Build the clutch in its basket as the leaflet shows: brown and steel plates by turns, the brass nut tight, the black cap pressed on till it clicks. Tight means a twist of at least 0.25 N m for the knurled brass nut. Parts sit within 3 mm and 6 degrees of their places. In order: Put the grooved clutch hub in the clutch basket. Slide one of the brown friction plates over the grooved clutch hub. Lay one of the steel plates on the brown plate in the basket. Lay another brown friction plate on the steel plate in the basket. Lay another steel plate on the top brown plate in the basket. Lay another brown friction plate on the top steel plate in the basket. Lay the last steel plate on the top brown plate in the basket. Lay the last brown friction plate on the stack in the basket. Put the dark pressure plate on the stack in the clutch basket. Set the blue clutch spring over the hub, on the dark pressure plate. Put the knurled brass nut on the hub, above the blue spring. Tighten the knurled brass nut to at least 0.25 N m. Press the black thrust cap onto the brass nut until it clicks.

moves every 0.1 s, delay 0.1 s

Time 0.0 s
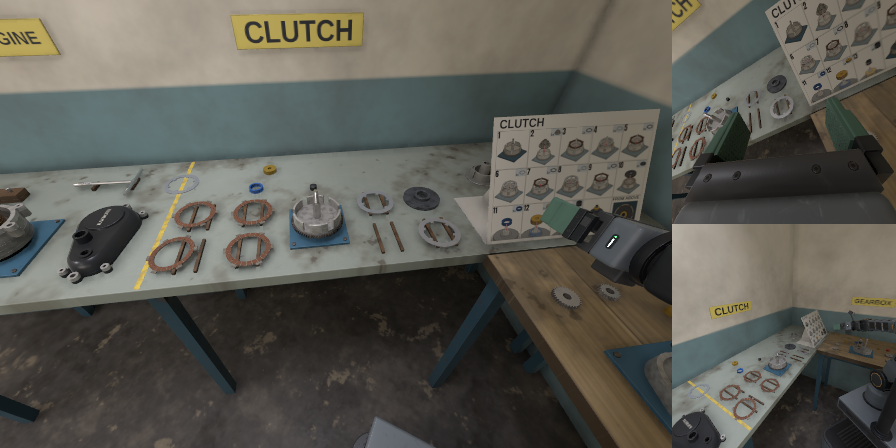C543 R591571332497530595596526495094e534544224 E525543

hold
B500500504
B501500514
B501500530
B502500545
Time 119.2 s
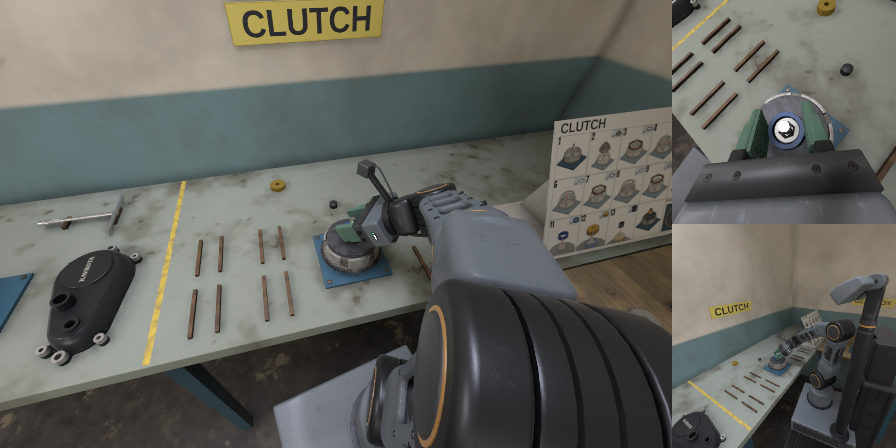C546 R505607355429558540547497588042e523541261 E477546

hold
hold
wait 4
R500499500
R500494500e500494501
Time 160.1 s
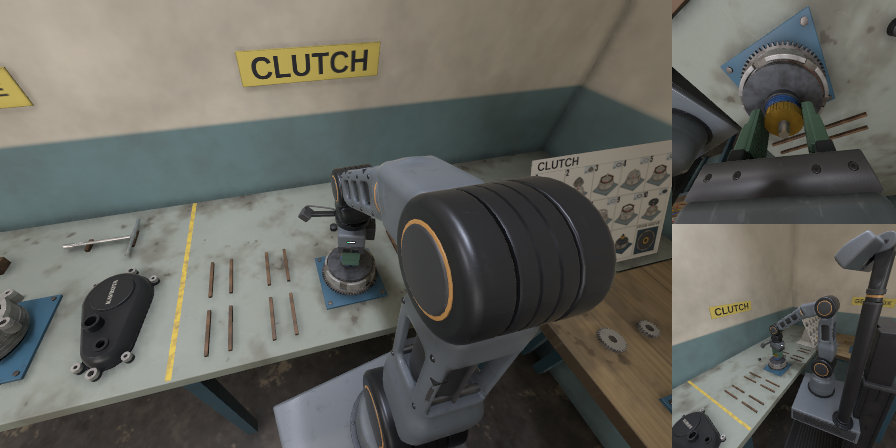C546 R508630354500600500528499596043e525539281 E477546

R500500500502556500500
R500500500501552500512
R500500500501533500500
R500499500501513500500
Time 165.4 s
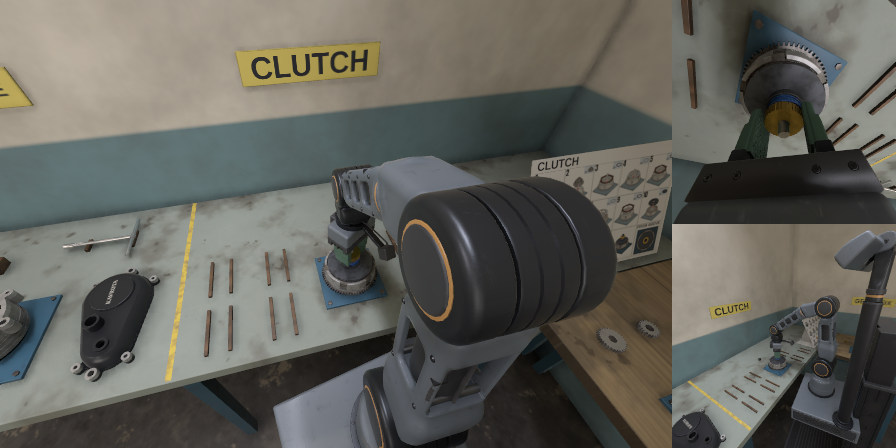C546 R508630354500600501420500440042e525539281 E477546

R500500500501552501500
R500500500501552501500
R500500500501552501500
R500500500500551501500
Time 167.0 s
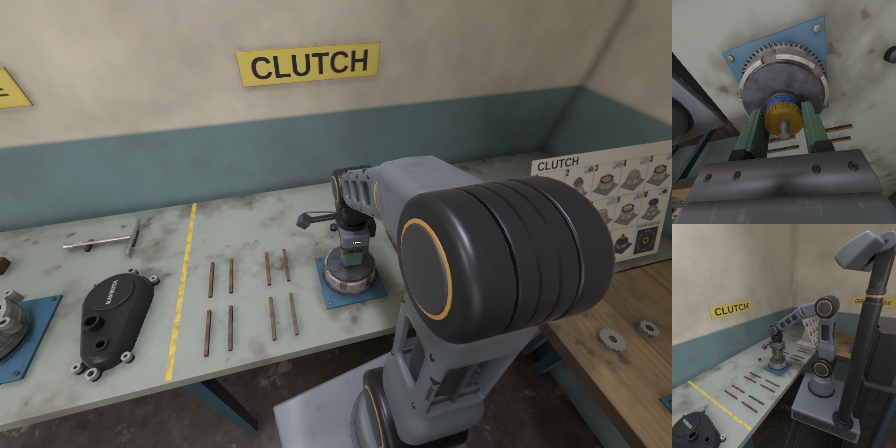C546 R508631354500600501488500599042e525539281 E477546

R500500500502519500500
R500499500502518501500
R500499500501512501500
R500499500501506500500
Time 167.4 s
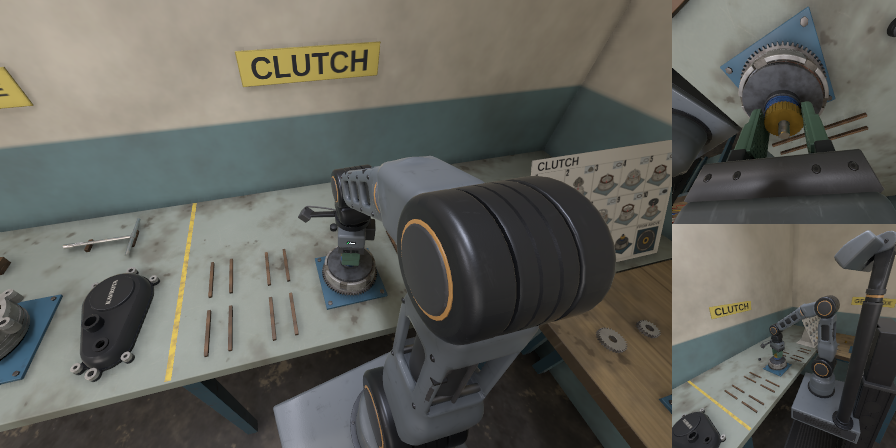C546 R508631354500600501512499599042e525539281 E477546

R500499500501502500500
hold
hold
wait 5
R500499500501509500500
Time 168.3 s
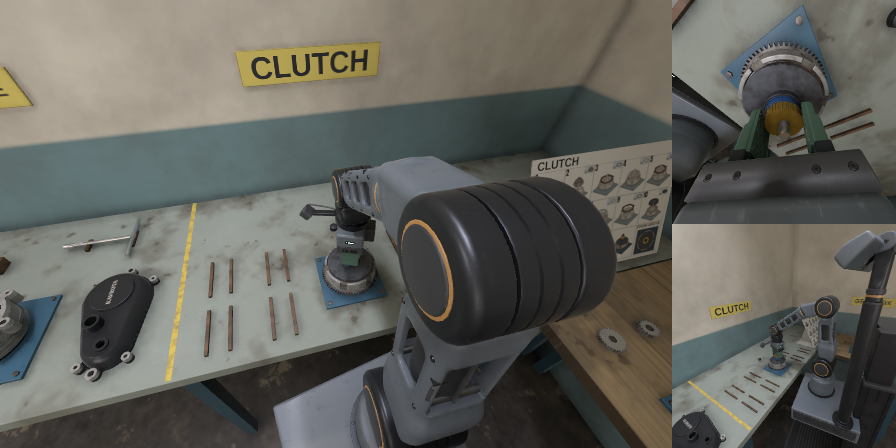C546 R508631354500600501514499599042e525539281 E477546

R500499500501516500500
R500499500501519500500
R500499500501519500500
R500499500501513500500
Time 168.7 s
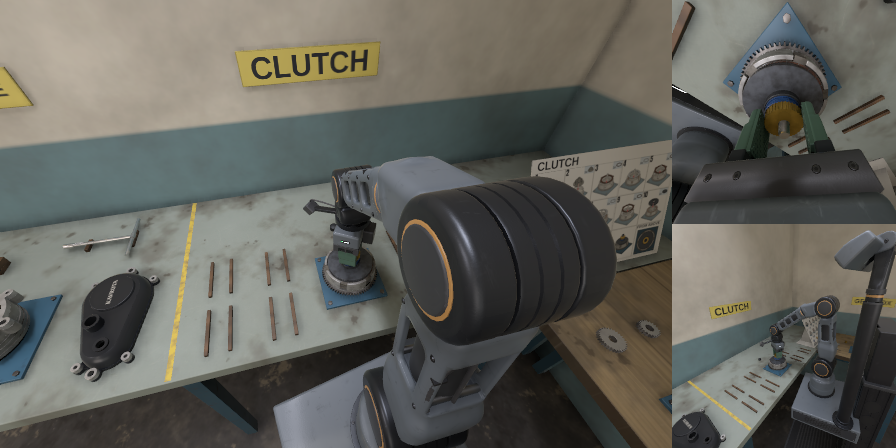C546 R508631354500600501537499593042e525539281 E477546

hold
hold
R500499500501502500516
hold
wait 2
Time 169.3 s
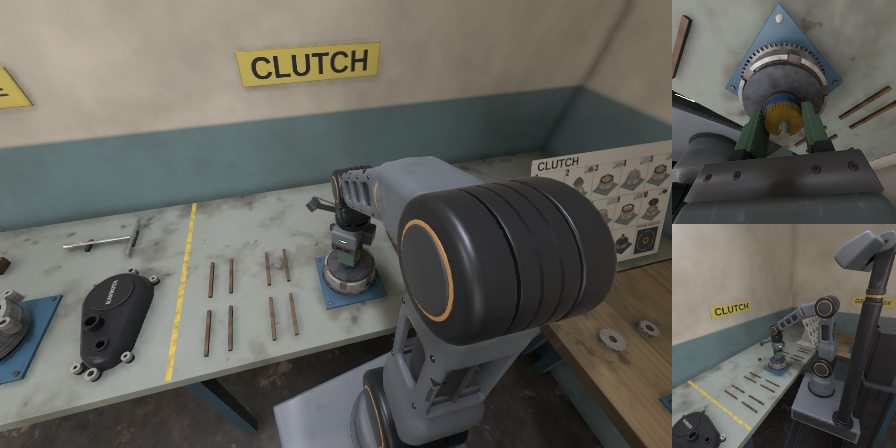C546 R508631354500600501541499591044e525539281 E477546

hold
hold
hold
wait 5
R500491500
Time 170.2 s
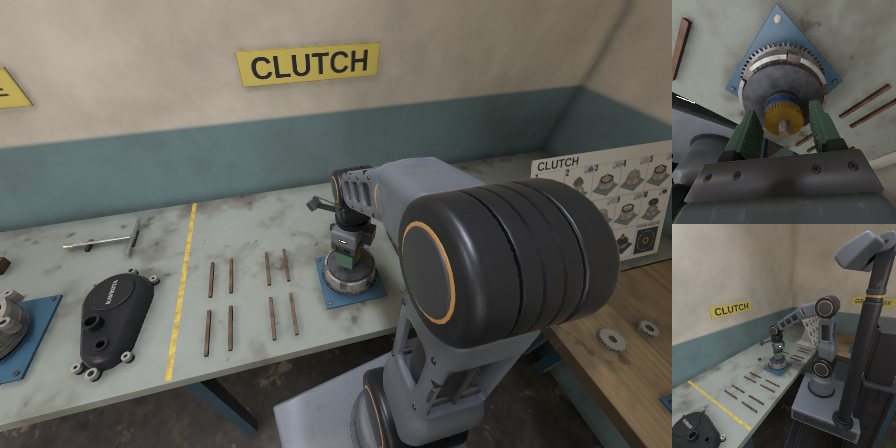C546 R508630354500600502542498591058e525539280 E477546

R499481502500500501500
R498476506502501504500
R497479512503501506500
R495484517504502509500
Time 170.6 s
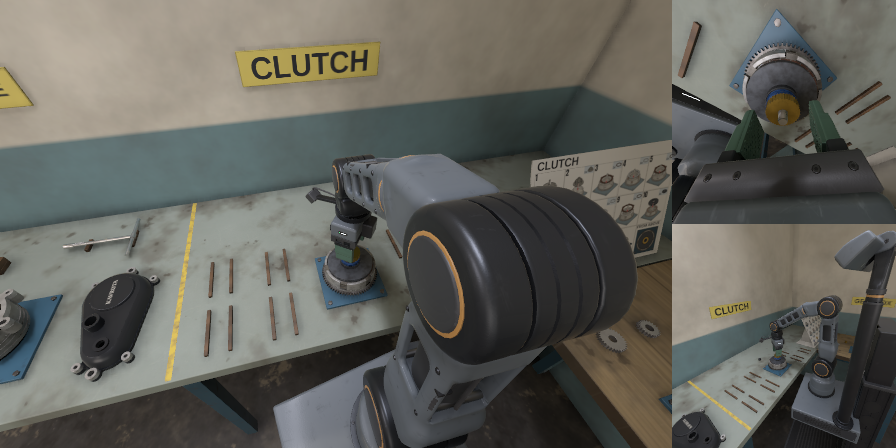C546 R508623355497600504543498590058e526539278 E477546

R493490521505503511500
R494496520505503511500
R494501518505503510479
R494508520506503511500
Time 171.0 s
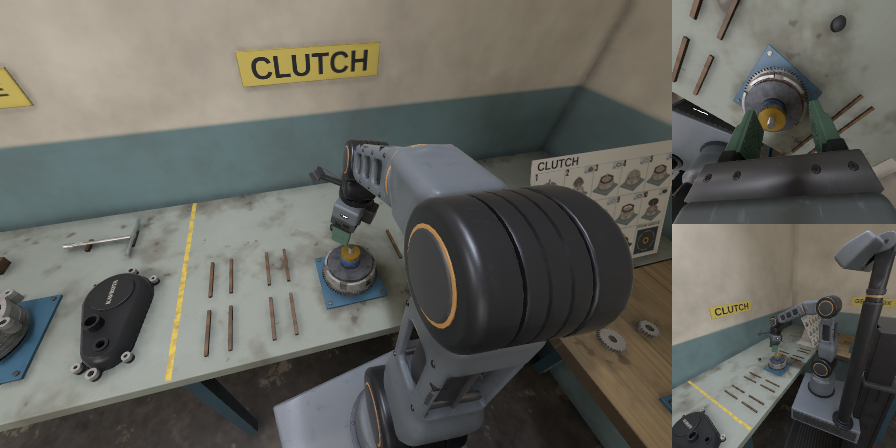C546 R505619364482598511546499589058e526539281 E477546

R493514523507503512500
R492518526507503514500
R491519528508504515500
R491519530509504516500
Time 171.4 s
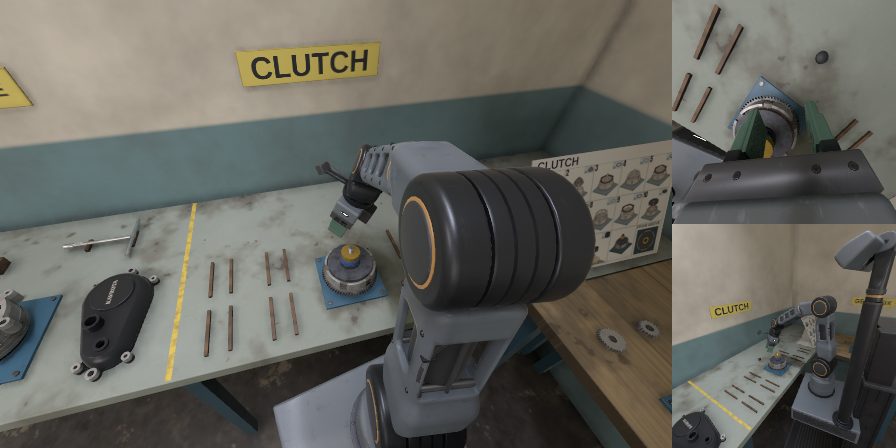C546 R502625374465591521550500586040e525541290 E477546

R491519530510504516500
R492519530510504515500
R492519529510505515500
R492517527510504514500
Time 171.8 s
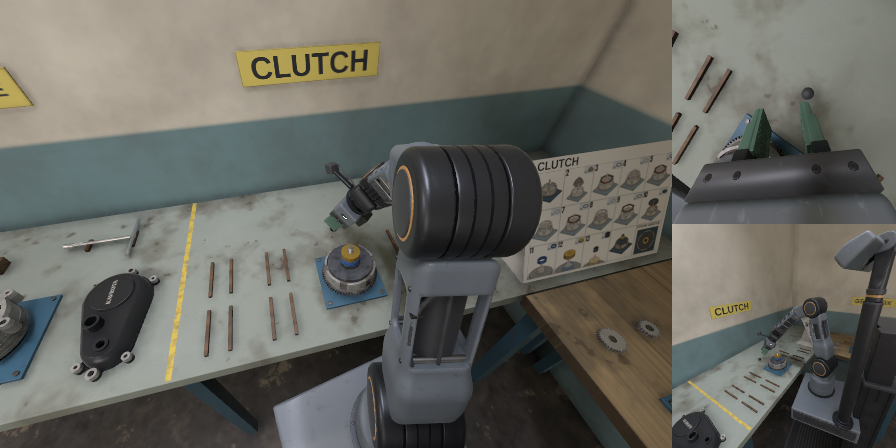C546 R498633387447577536556500583037e526544303 E477546

R493515524509504512500
R495513519507503510500
R497511514505502507500
R498509508504501504500
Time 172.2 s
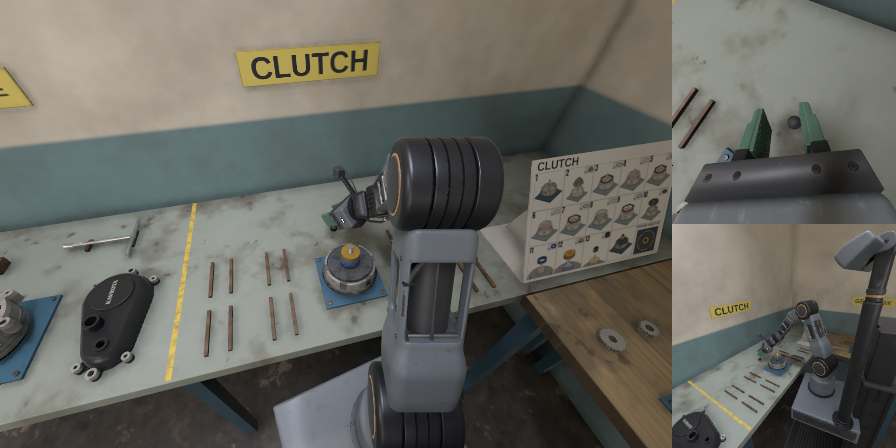C546 R496640396438563547560500580037e526549313 E477546

R498506504502500502500
R499503501
R500501500500500501500
R500501499
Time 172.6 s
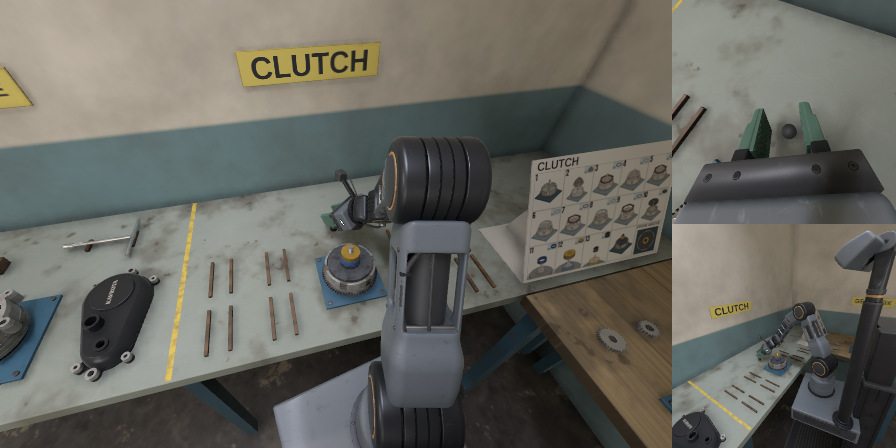C546 R495642398436560548560500580037e527550316 E477546

hold
hold
hold
R500507501
R500514501
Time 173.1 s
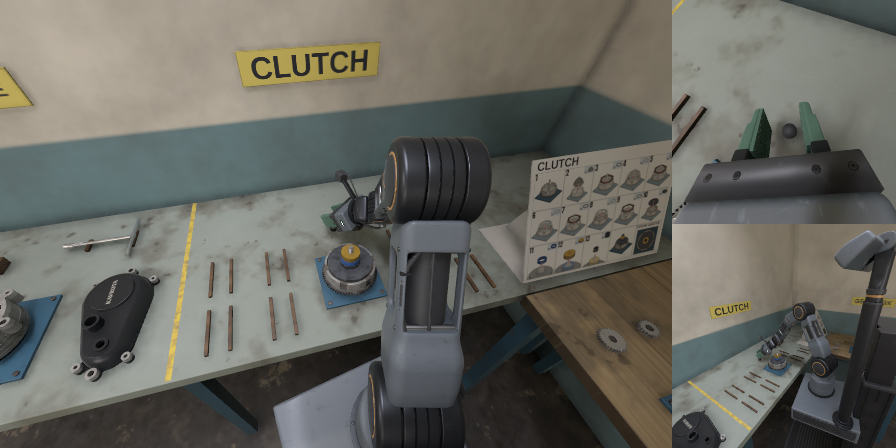C546 R495642398436560549560500580037e527551317 E477546

R500515501
R500512500
R500509500
R500506500
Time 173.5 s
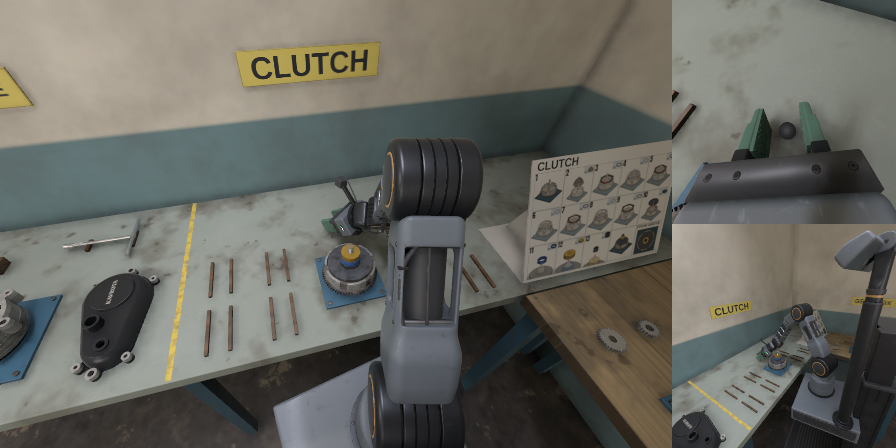C546 R495648398436560549560500580037e527553320 E477546

hold
hold
R500500500500500500463
hold
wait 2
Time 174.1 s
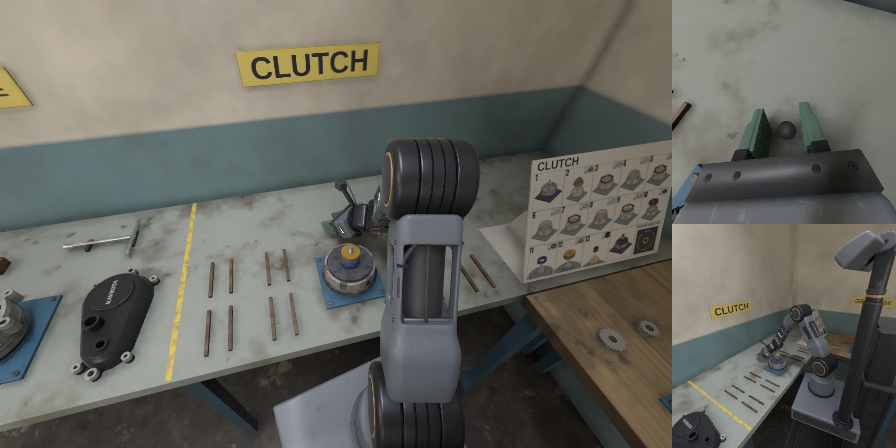C546 R495649398436560549560500580037e527554321 E477546

hold
hold
hold
hold
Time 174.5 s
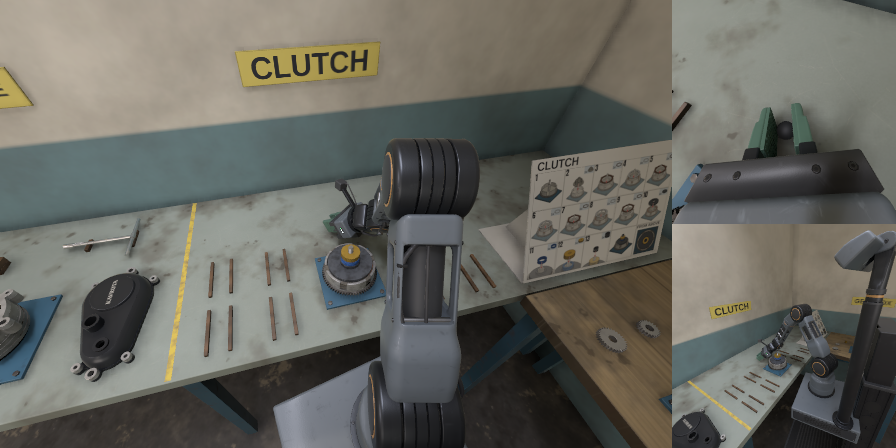C546 R495649398436560549560500580020e527554321 E477546

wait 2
R501491498
R501481495500499500500
R503472486500498500500
R505467478500496500500
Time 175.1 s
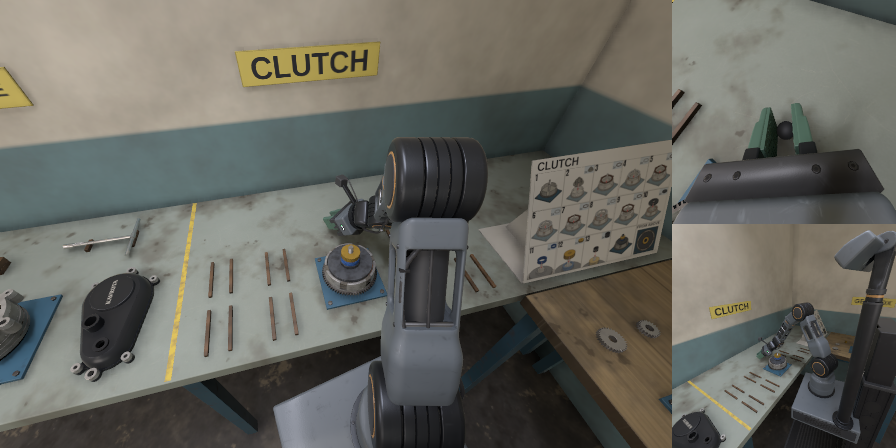C546 R496642395435560548559500580020e527550315 E477546

R507464469500495500500
R508465464500494500500
R508467462500493500500
R509469461500492500500
